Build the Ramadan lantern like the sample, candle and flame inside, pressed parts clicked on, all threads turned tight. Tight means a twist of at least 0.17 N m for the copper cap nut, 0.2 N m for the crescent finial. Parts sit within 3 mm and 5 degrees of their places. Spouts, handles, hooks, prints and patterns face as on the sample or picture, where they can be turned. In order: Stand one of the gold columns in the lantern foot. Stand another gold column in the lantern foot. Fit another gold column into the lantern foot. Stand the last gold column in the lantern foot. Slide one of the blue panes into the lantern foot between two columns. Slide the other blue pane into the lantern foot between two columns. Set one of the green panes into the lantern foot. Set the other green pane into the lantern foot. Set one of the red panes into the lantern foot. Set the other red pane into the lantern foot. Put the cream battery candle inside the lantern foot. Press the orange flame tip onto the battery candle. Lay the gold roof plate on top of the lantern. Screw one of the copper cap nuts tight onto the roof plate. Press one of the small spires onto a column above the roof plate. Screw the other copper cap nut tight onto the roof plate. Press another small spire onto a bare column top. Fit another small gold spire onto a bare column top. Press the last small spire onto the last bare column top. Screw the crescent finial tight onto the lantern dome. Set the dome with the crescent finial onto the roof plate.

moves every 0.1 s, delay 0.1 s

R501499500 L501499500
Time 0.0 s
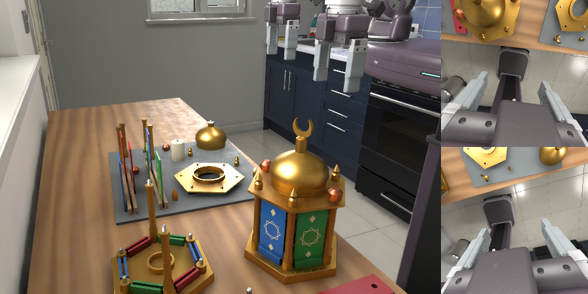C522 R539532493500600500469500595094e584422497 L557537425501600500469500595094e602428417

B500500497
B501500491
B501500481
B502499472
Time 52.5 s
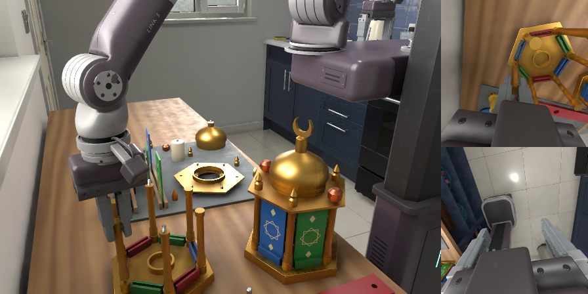C522 R625532556500600501592499539094e634423511 L462580361501600500587499549014e497476398

L501512501
L500516501
L500521501
L501522501
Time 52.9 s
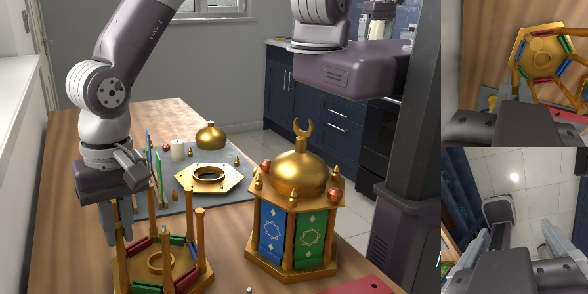C522 R626532557500600500592500539094e634423511 L462581361500600500587500549014e497478397

hold
hold
L501519502
L501510502
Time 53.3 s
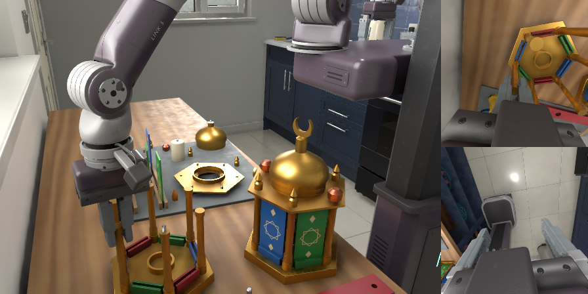C522 R626532557500600500592500539094e633423511 L462581361500600499587501549014e497479397

L501501501
L501498501
hold
hold
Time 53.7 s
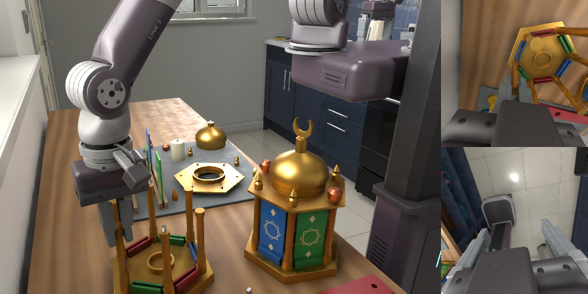C522 R625532556500600501592499539094e634423511 L462581361501600500587500549014e497477398

L500498501
L500498501501500500510
hold
hold
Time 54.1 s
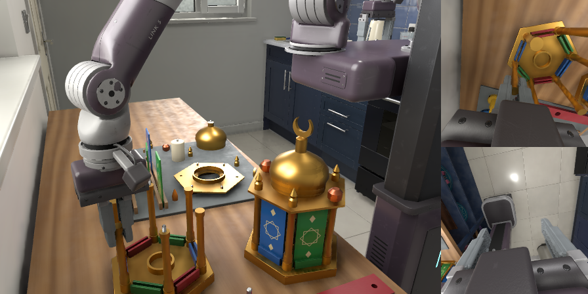C522 R625532556500600501592500539094e634423511 L462581361500600500587500549023e497477397

hold
hold
L501494501
L501488501
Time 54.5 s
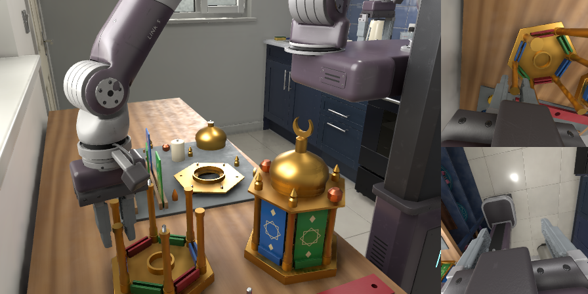C522 R625532556500600501592499539094e634423511 L461581361501600501587499549024e497477397

L501477501
L501470503
L499471517499501500500
L498477534499502500500
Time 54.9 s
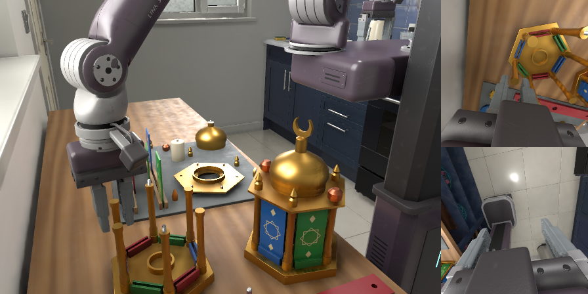C522 R625532556500600501592499539094e634423511 L462573361500600501587499549024e499470399

L496487547500503500500
L496495554501503500500
L496499556501502500500
L496500557501502500500
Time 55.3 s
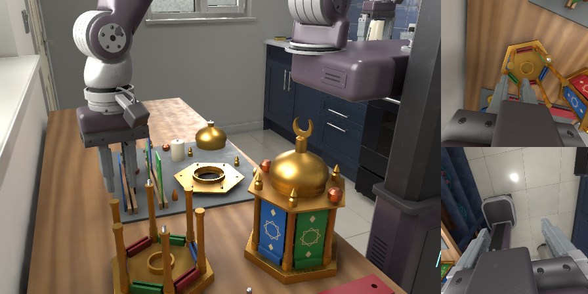C522 R625532556500600501592499539094e634423511 L460567379500600500589500546024e497459409

L496500556500503500500
L496499557500503500500
L496499557501503500500
L496499556
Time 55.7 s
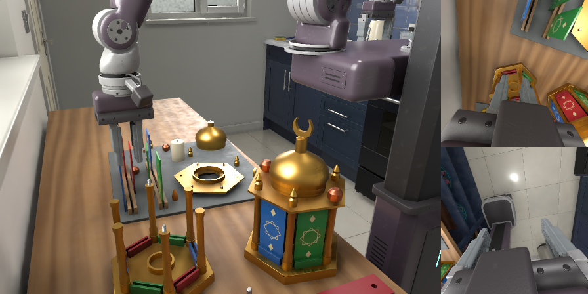C522 R625532556500600501592499539094e634423511 L457567400500600499590500543024e494454423

L496500556501502500500
L495500556501503500500
L496500556501503500500
L496501556501502500500
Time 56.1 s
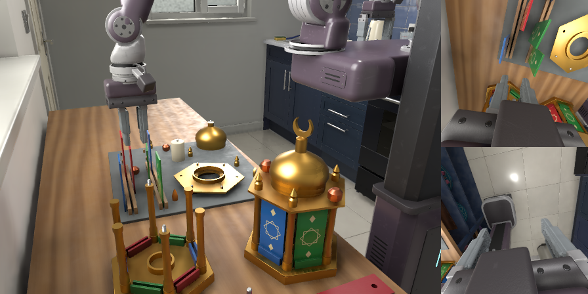C522 R625532556500600501592499539094e634423511 L455567427500600499592500539024e492451437

L496504556501503500500
L496507556
L497510555501502501500
L496512552501503501500
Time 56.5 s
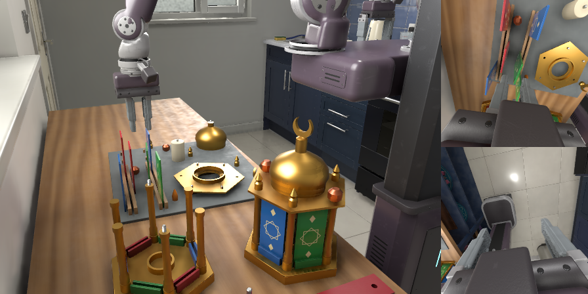C522 R625532556500600500592499539094e634423511 L452568450501600499593500536024e489453451

L497513545
L498512536501502500500
L499509525
L500506514
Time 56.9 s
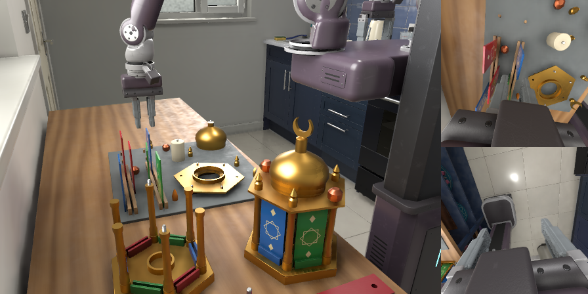C522 R625532556500600500592499539094e634423511 L450574469500600499595500533024e487458463

L500502506
L501500502
hold
hold
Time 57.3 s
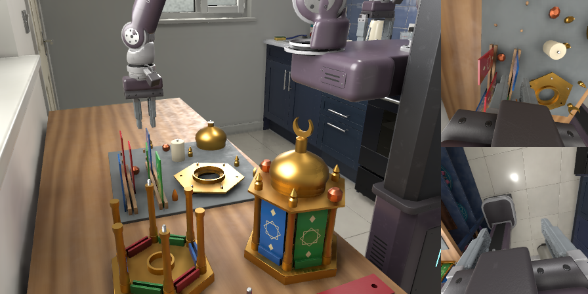C522 R625532556500600500592499539094e634423511 L450576473500600500595500532024e486460466

hold
hold
L501499498
hold
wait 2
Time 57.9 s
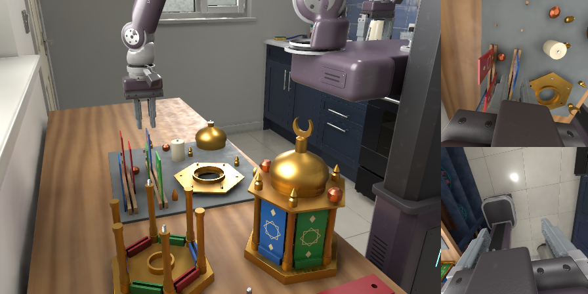C522 R625532556500600500592500539094e634423511 L450576473500600500595500532024e486460465

L502502500500500500494
L502505500
L502510500
L502514500
L502513500
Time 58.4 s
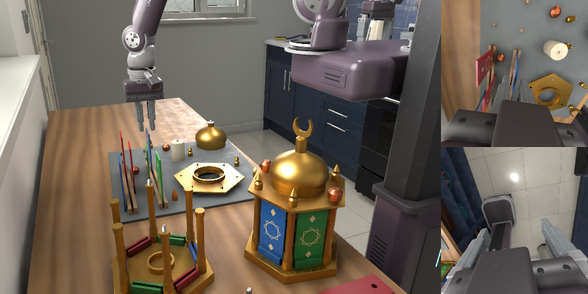C522 R625532556500600500592500539094e634423511 L450578473500600500595500532018e485462466

L501508500
hold
L501499499
hold
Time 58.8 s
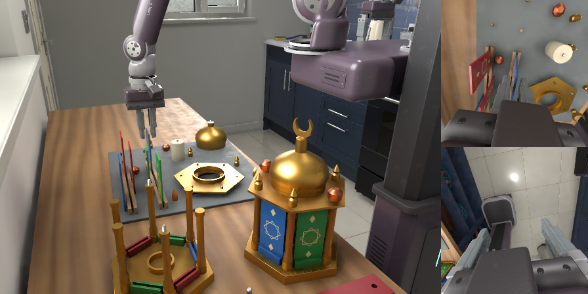C522 R625532556500600500592499539094e634423511 L450583473501600500595500532018e484465466

hold
L501499500501500500482
hold
hold
